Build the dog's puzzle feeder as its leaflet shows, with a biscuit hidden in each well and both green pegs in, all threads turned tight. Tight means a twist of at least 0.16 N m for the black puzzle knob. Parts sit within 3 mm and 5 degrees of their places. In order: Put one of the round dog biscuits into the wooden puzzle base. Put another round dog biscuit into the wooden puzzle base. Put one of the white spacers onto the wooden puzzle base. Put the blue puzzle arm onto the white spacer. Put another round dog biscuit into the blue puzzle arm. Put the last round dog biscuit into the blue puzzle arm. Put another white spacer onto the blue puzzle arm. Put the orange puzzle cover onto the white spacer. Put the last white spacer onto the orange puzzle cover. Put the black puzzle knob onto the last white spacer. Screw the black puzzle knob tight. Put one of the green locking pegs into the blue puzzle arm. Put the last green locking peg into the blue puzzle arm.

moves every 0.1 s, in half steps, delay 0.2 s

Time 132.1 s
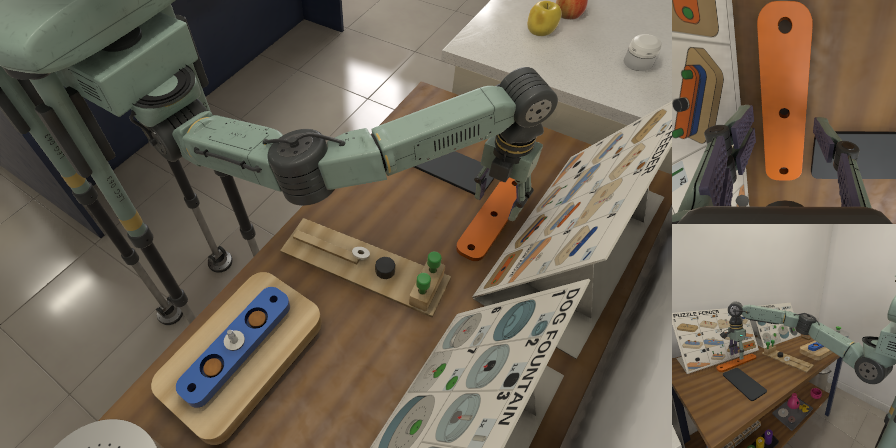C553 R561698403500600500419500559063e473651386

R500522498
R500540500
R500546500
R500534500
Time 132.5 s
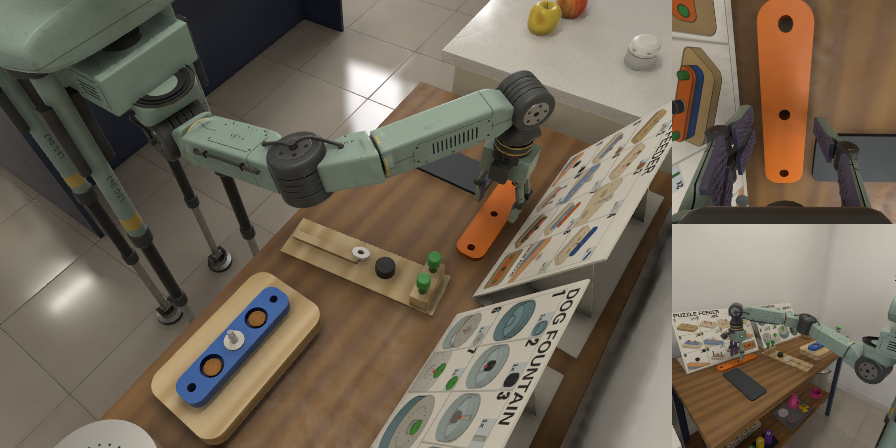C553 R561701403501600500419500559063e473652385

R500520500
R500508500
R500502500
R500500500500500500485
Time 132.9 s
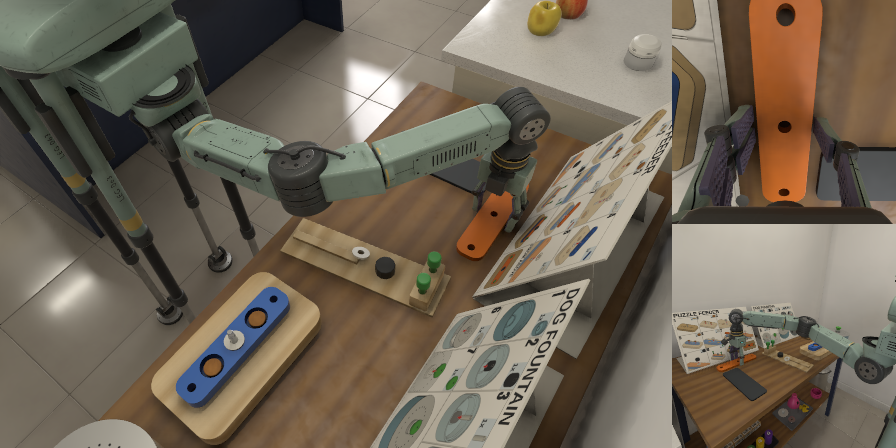C553 R561707403501600500419500559063e472656384

hold
R500500500
hold
hold
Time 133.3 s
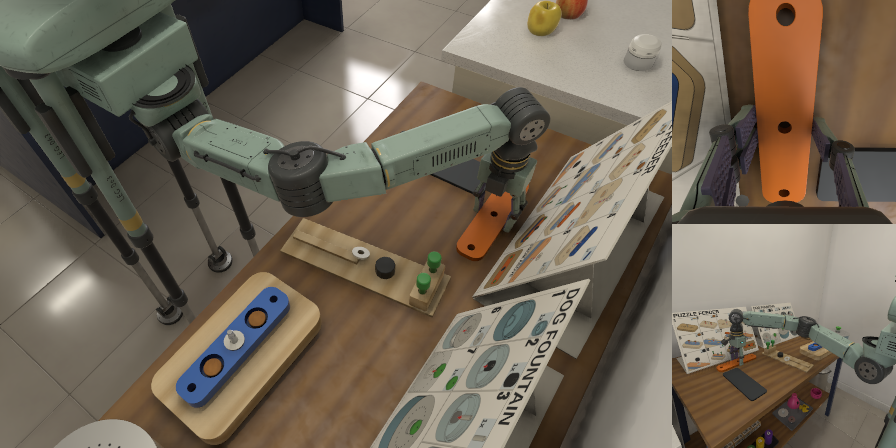C553 R561707403500600500419500559056e472656384

hold
R500500500500500500492
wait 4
R498470500
R488440498500502500500
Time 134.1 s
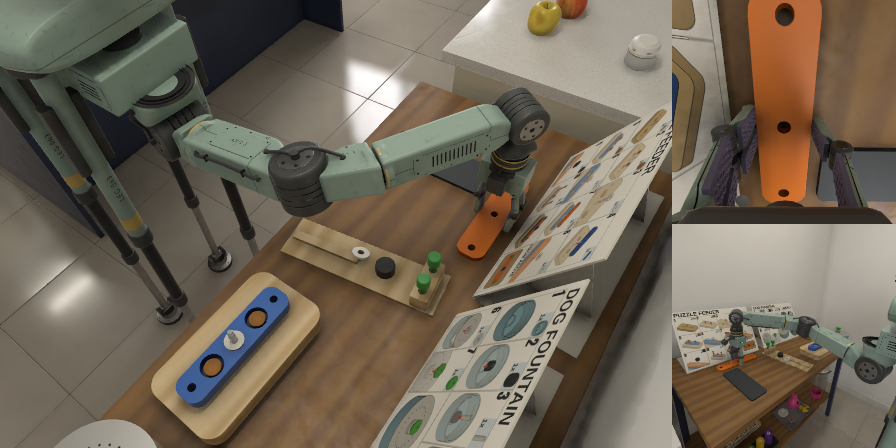C553 R561707403500600500419500559056e472656384

R456428493500510500500
R422438486500518502500
R403454476500518502500
R397466472500514502500
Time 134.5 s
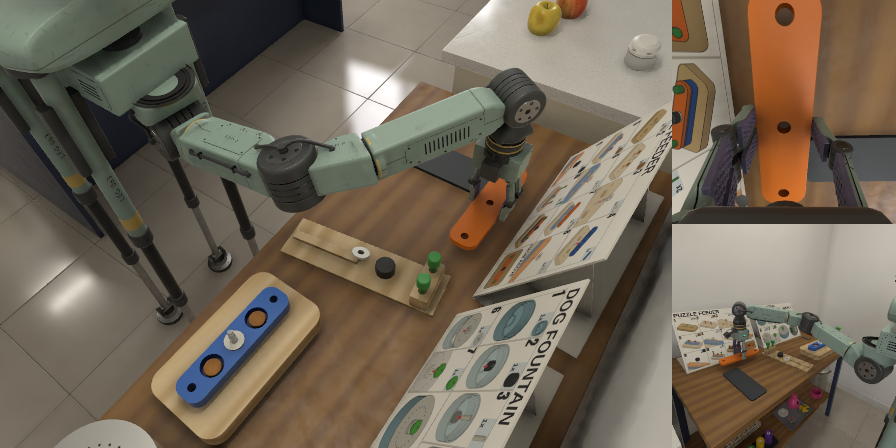C553 R554696402501600500422501563056e469651382

R395476466502510502500
R395478458502506502500
R399482450
R403484446
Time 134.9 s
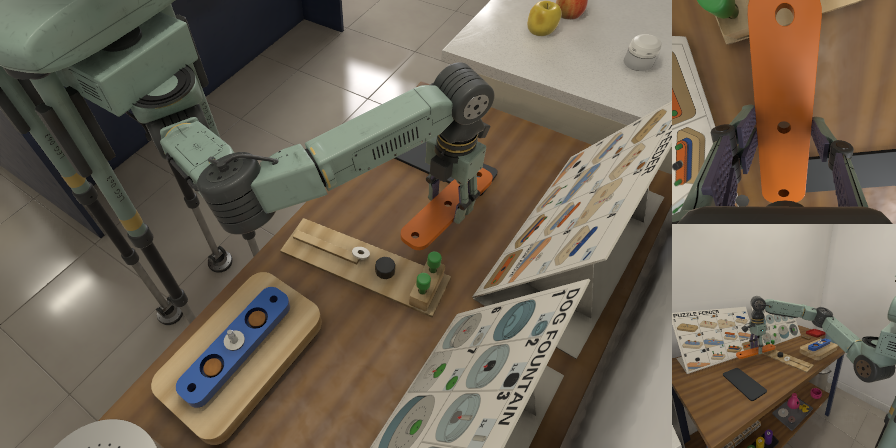C553 R532689396501600500429501570056e450645368

R401484442
R401484440500498502500
R403484438500496502500
R405486438502494502500
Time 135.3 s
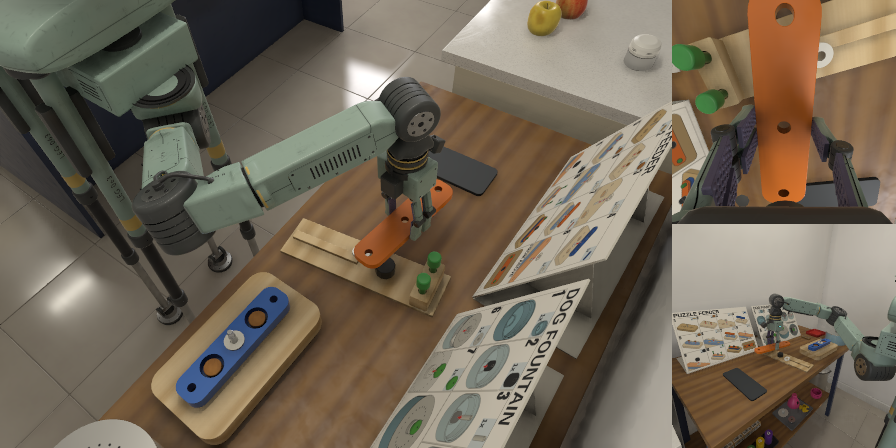C553 R512686384501600500429501570056e429643359

R405486436
R407486436500496502500
R407486438500494502500e400490506
R405488438500494502500e400488512
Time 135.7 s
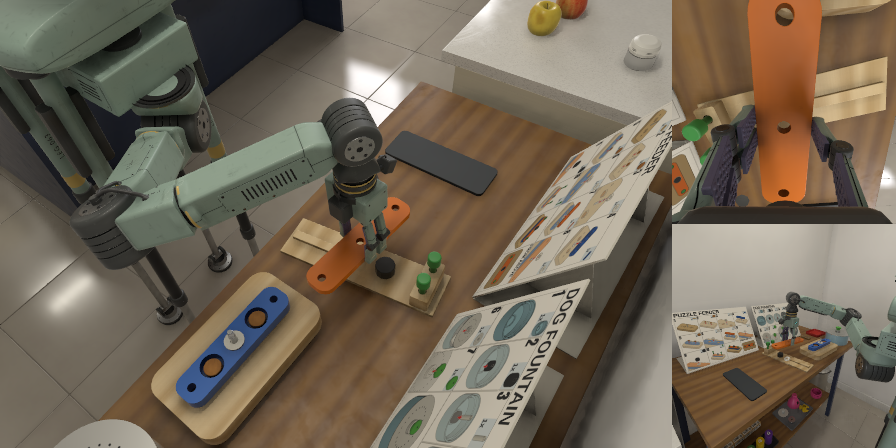C553 R492683371501600500427501568056e408644355

R403488436500494502500e404500514
R405492436500494502500e408498520
R407496436500496502500e411490528
R411500440500496500500e419498528
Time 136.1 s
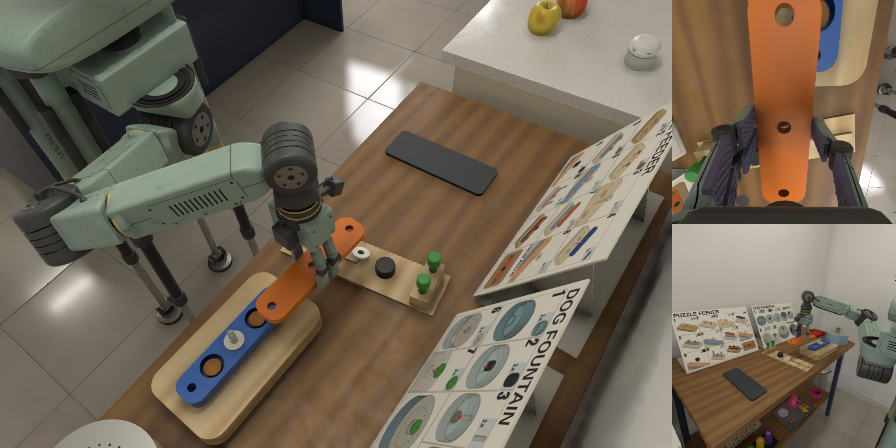C553 R471680358500600500423500564056e387644357

R423504450500496500500
R443504463
R468502479500498502500
hold
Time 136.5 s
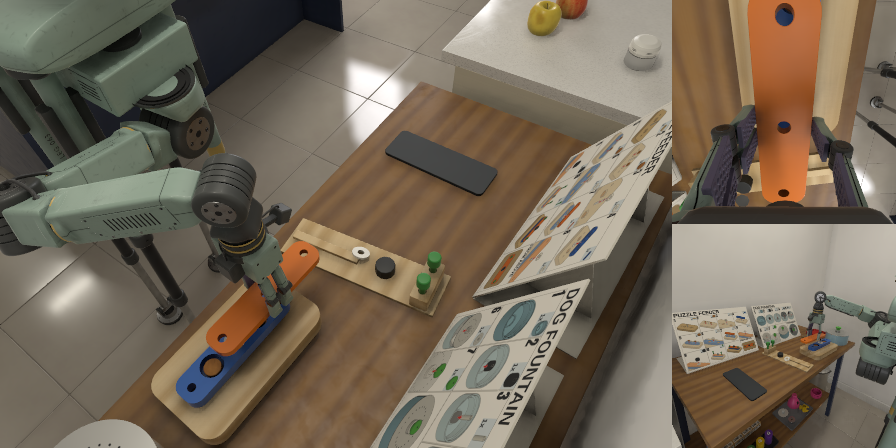C553 R454680347501600500422500562056e369644362

hold
hold
hold
hold
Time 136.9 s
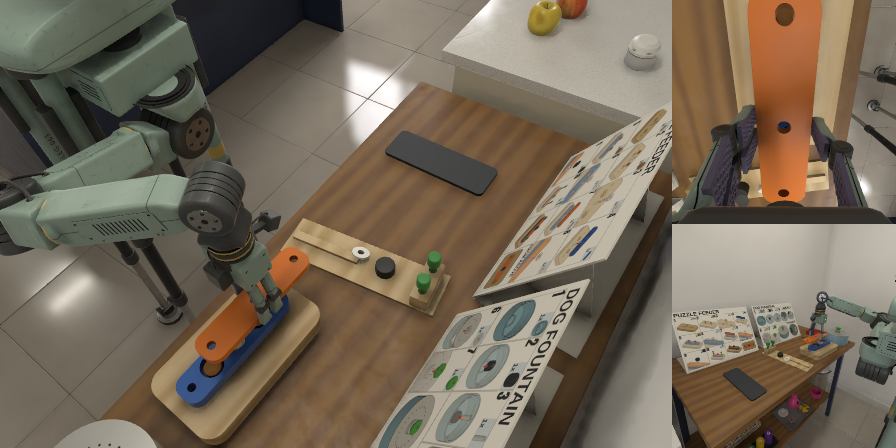C553 R451681345500600500421500561056e367645363

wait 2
R484502484e486488512
R469504467e474478521
R459502457e472488519
R459502457
R471504469
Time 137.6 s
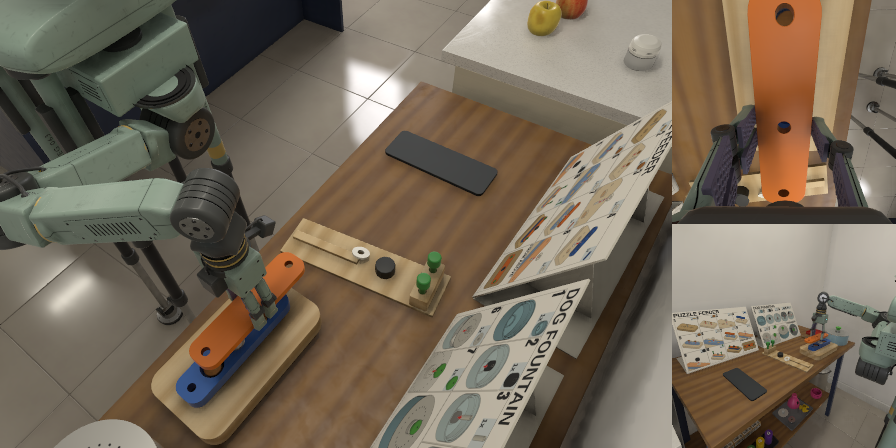C553 R448681342500600501421500561056e364643365

R482502482
R492504492
R494508494
R498514498498500500500
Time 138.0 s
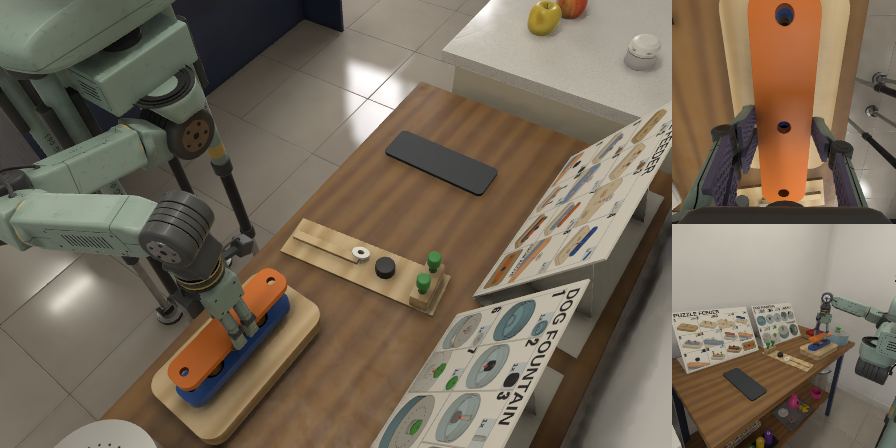C553 R442682335500600501421500561056e361644367

R500518500
R500522500
R500524500
R500526500
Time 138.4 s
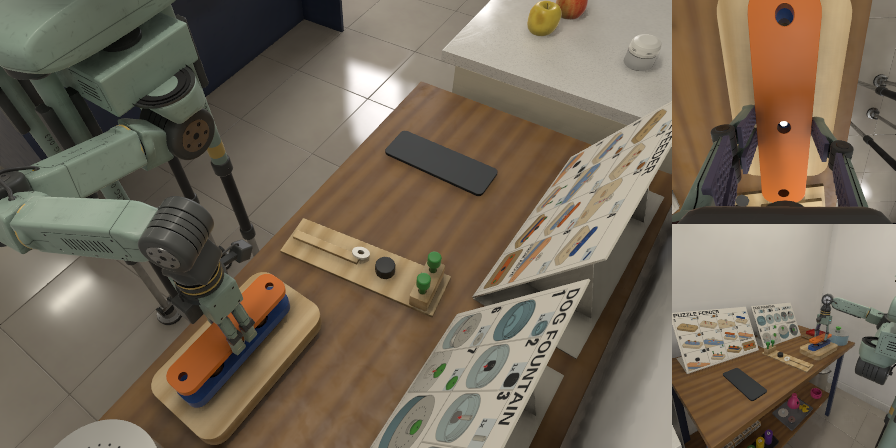C553 R441685334500600500421500561056e360646367

R500526500
R500516500
R500508500500500500510
R500502500500500500509
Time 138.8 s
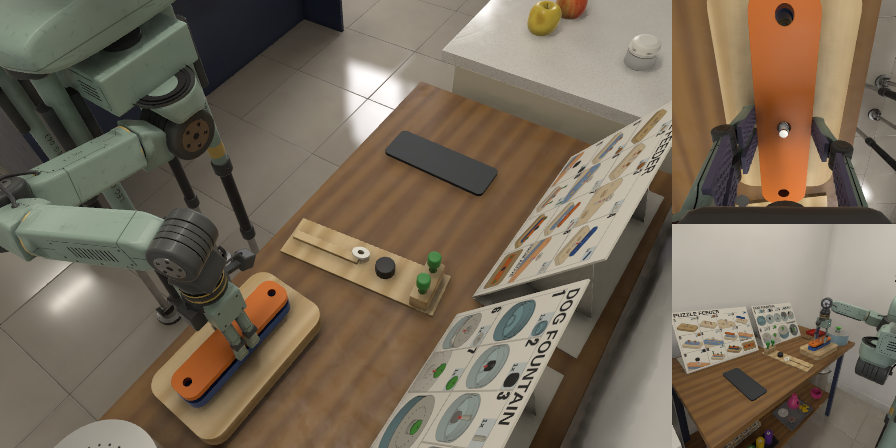C553 R441690334500600500421500561056e359648367

hold
hold
hold
hold
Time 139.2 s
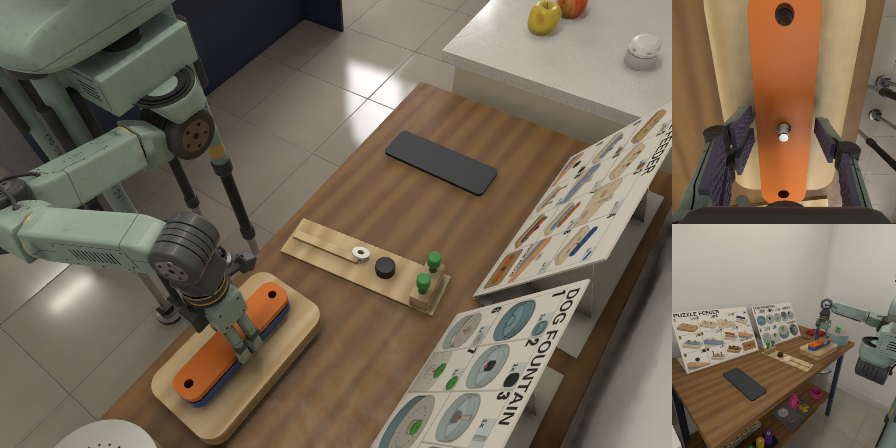C553 R441691334500600500421500561065e359649366

R500472502
R506446506500500500476
R527442527496500502500
R551458547494500506500
R567480561492500508500
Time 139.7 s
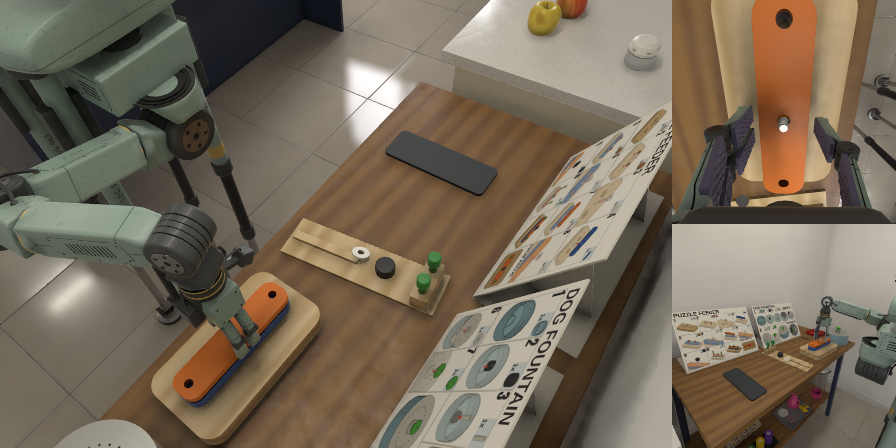C553 R441686335500600500421500562062e360646367

R573500568492500508500
R576510572492500508500
R576510572492500508500
R576510572490500506500
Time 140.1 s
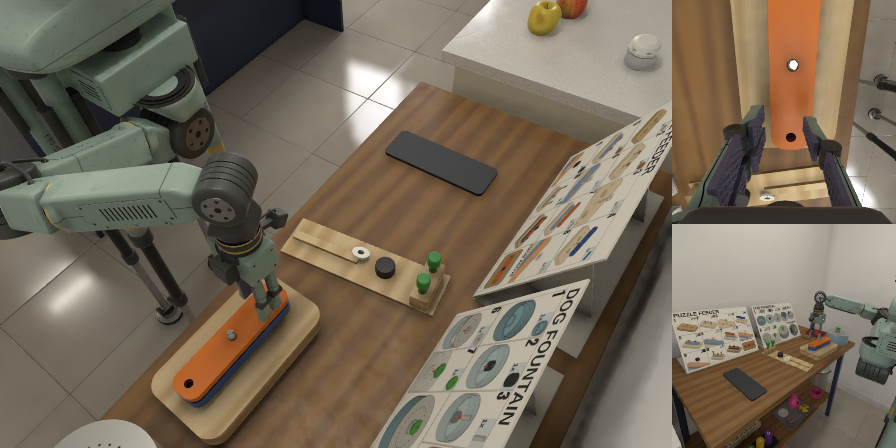C553 R454680347495600494421500562041e370638365

R576510572490500506500e590492480
R576510570492500506500e598498482
R576510572492500506500e602488494
R574510572490502506500e606484504
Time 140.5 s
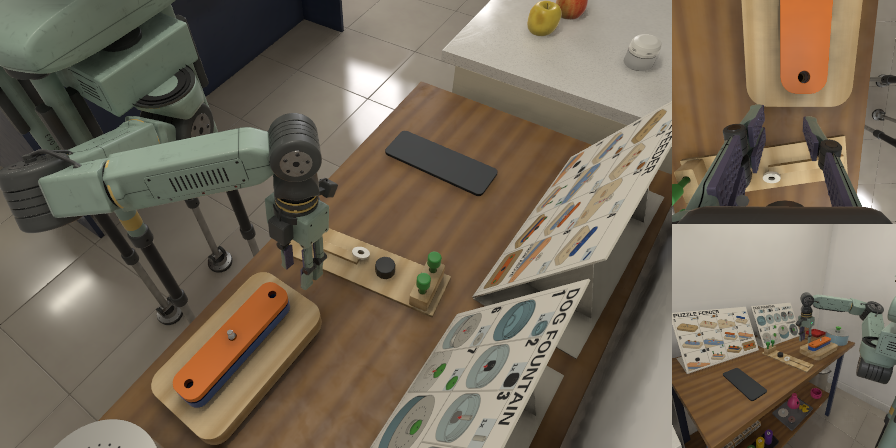C553 R470683362489599486421500562041e388633362

R572510570492500506500e610508498
R571528566492500506500e610520500
R561548555494500506500
R537556535496500504500
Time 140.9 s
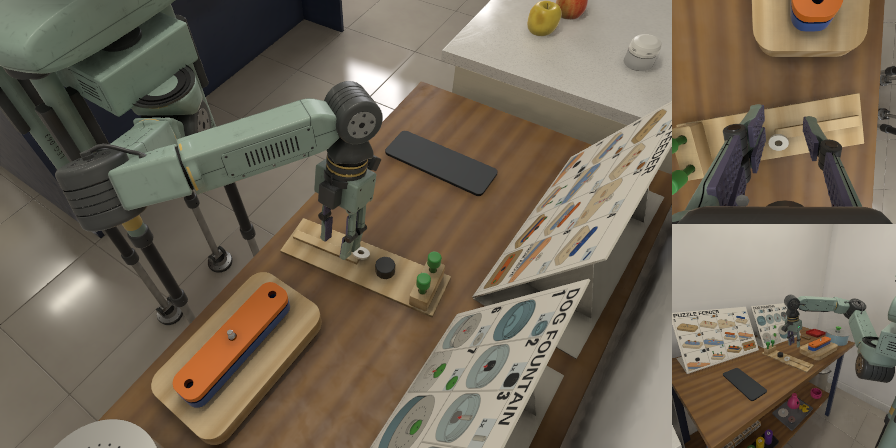C553 R487685377484597480422500562041e411631361

R520554518
R506536506
R500512500500500498500
R498500500
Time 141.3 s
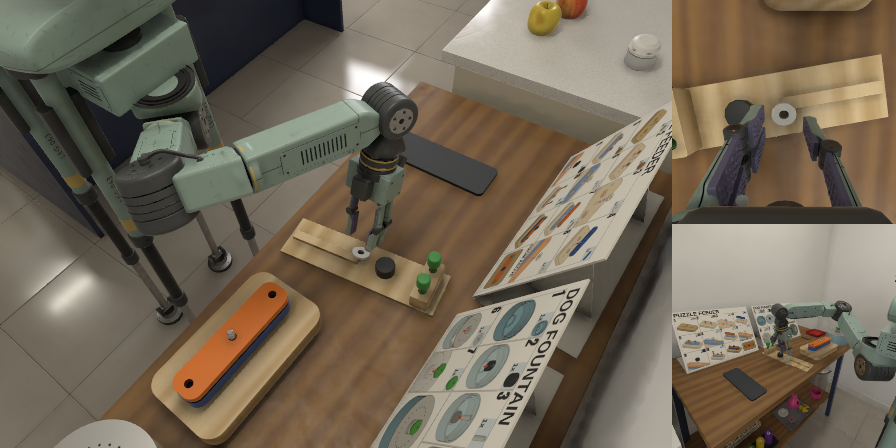C553 R496695385480595477422499562041e426635361

hold
R500502498
R496516496500496500500
R492530494500492500500
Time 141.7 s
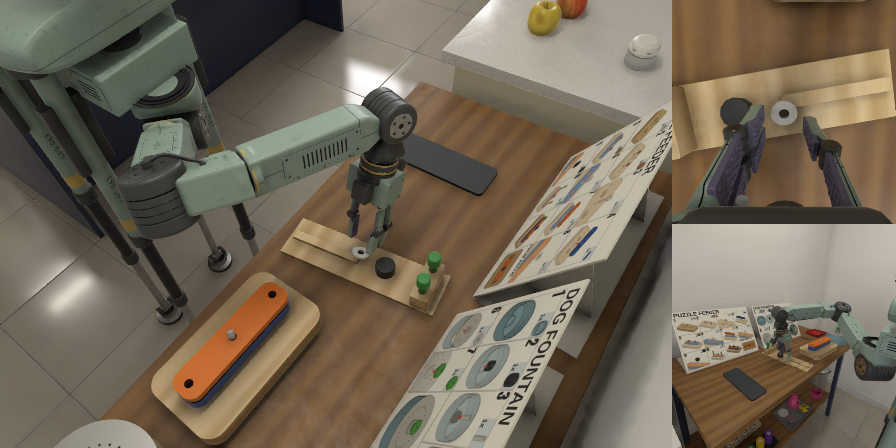C553 R496697385481595477422500562041e426636361

R492532494
R496526494
R498516496
hold
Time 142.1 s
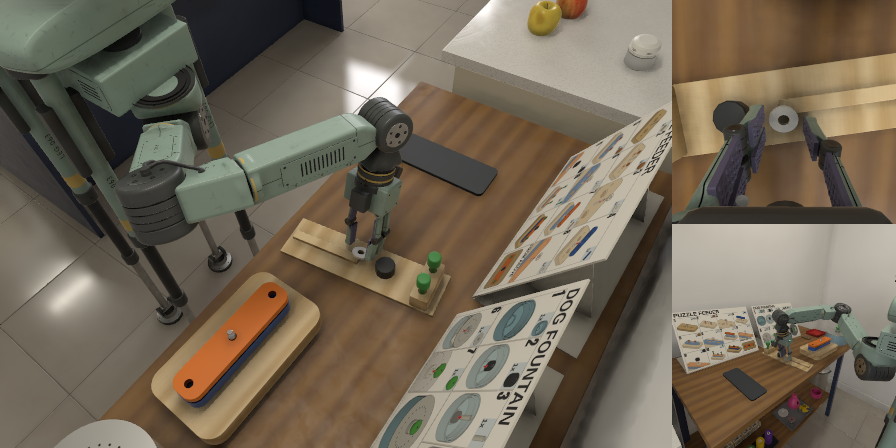C553 R495702384482595476420500559041e424638360

hold
R500500500500500498488
hold
hold
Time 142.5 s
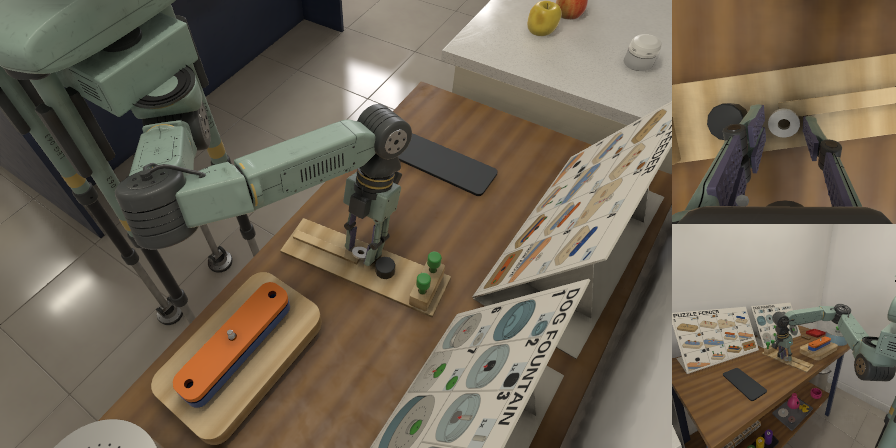C553 R494704384482595476420500559041e424639359

hold
hold
hold
R502474504
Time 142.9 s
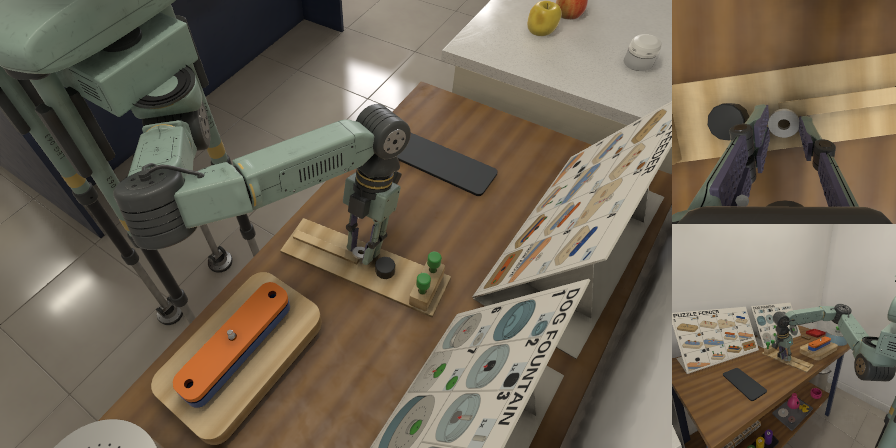C553 R494704384483596476420500559032e424639359

R502446506502498500500
R486428492504494498500
R465430469508490498500
R445448449512486496500
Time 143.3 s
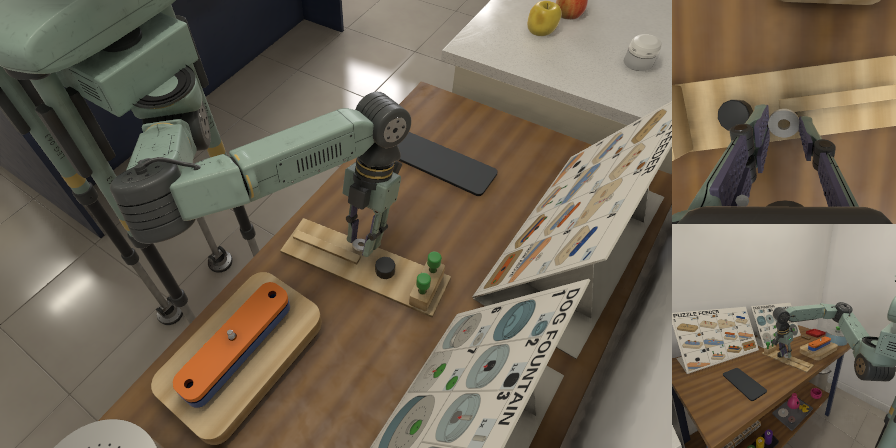C553 R494697384483596477419500558032e423637360

R433470437514484496500
R428482430514484496500
R426484428512484496500
R426484428512484494500
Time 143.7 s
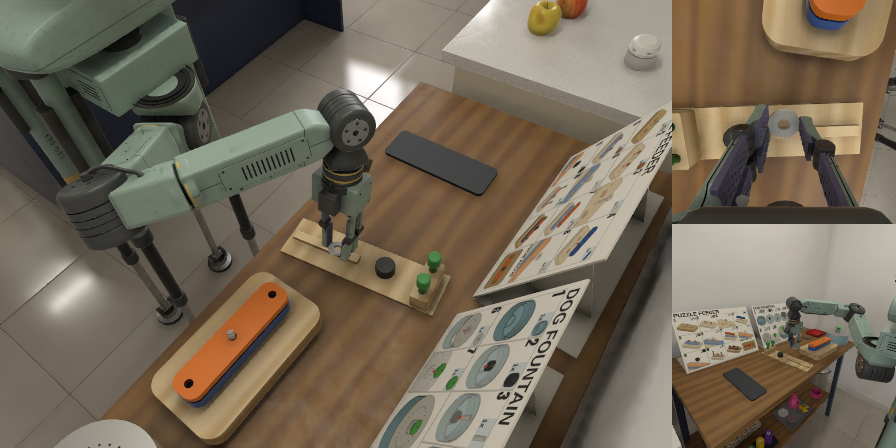C553 R482687373489598484413498549032e406637358

R428486430512484494500e404510514
R428486430512484496500e412502520
R428482430512484496500e426510518
R428484428512484496500e429502524
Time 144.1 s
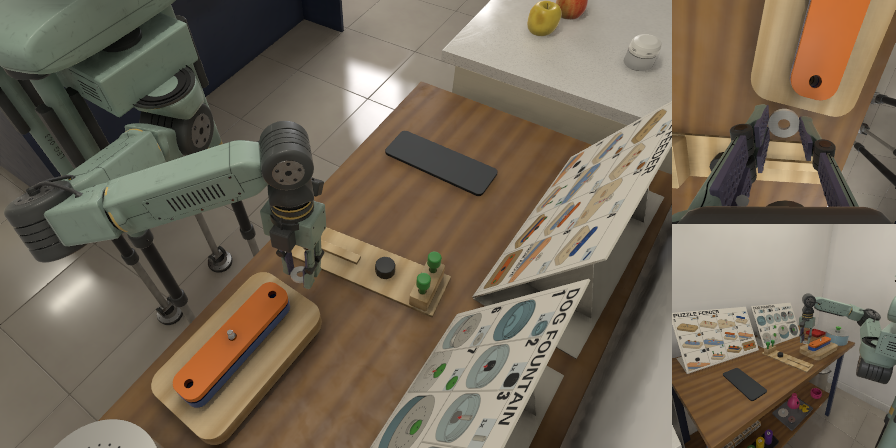C553 R466684358495600492408498539032e384643358

R426484428512484496500e437502525
R429484432512484496500e449496525
R431486434512484494500e457492523
R449502449508488496500e472502513
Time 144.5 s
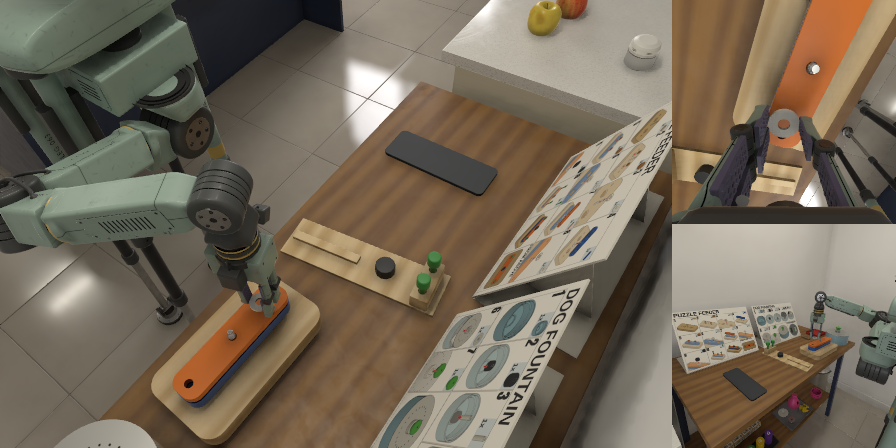C553 R451680343499600501404499527032e369644363

R467518467504494498500
R484520486502498500500
hold
R500500500
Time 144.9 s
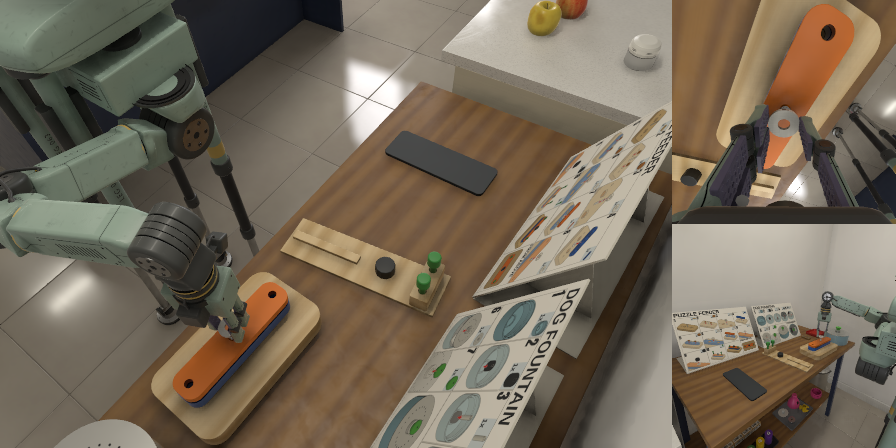C553 R441681334502600508402500520032e362645366

hold
R500502500
R500512500
R502524500
R502530500
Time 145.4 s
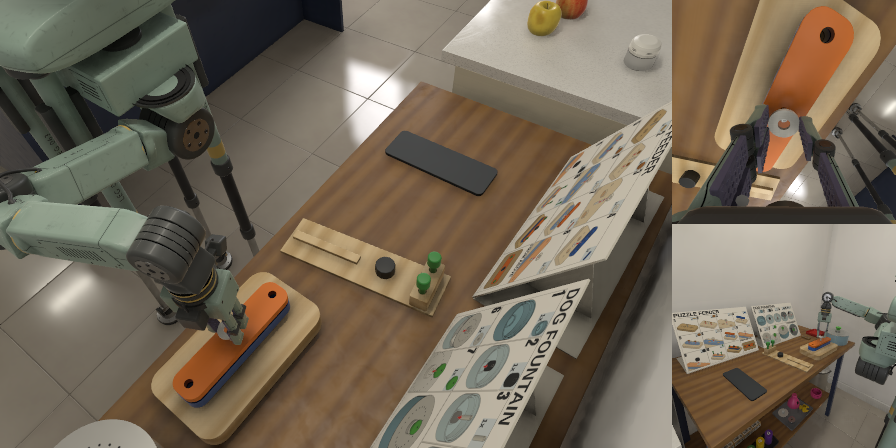C553 R441682334502600508402500520032e361645366

R500528500
R498518500
R500506500500500500511
R500500500
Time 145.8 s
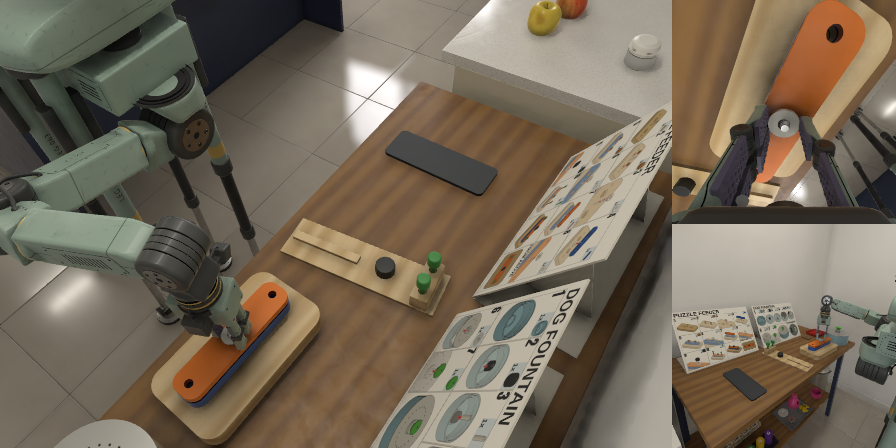C553 R441687334501600508402500520032e360648365

R500500500
hold
hold
hold
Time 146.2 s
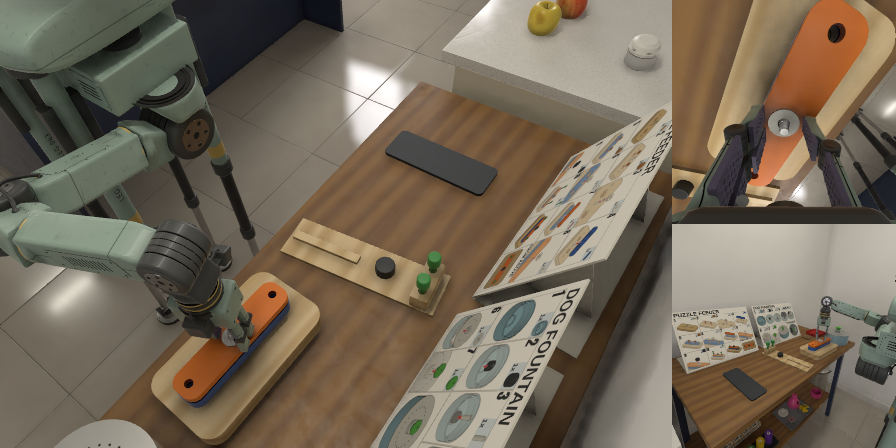C553 R441688334501600508402500520043e360649365

R502470502
R508444506498500500509
R538452523
R567480542498500502500
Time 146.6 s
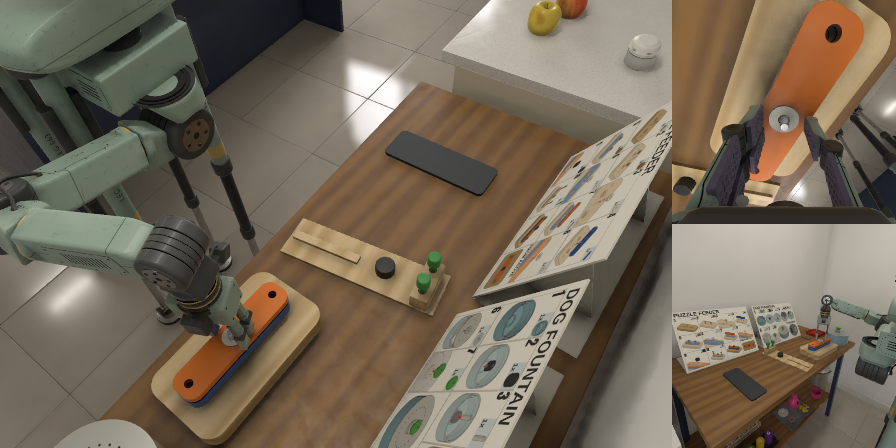C553 R441684334502600507402500520043e361648366

R589504554498498502500
R589518556
R589524556498500500500e560488481
R591526556496500500500e566486483
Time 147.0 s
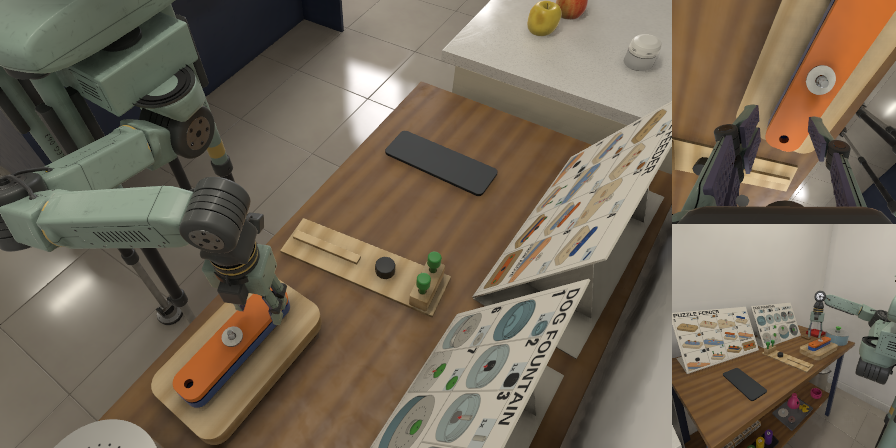C553 R456681343500600506402499519052e370642363

R589524556e570492484
R591524558498500498500e576494486
R591524556496500498500
R591526558
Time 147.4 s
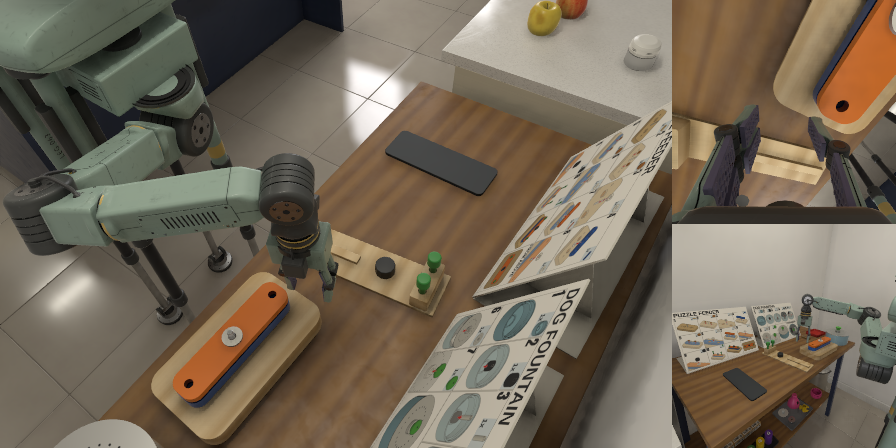C553 R475686355500600504402499519052e384640359

R589524556498500500500
R589524556498500500500
R577520548
R557516537498500498500e562528495
